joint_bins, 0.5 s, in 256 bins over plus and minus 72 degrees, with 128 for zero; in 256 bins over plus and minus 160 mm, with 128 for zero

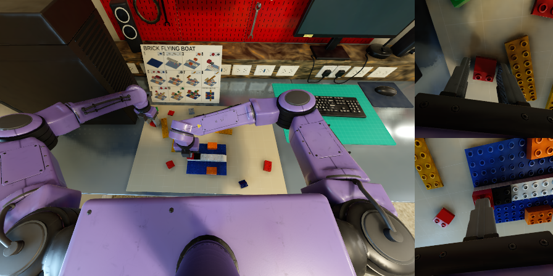R joints 84 7 76 103 54 92 74, 341 75 77, 0 0 -100, -6 -100 0, 0. L joints 87 48 68 83 -68 -77 -142, 548 290 32, 0 0 -100, -33 -94 0, 43. Torso joints 838. Base. Head -1 63. Camera 113 -2 683, 45 -1 -89, -2 -100 0

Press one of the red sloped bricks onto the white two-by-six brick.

129 128 129 129 129 129 128 1 128 128 128 128 128 128 128 0 128 128 128 128 128 128
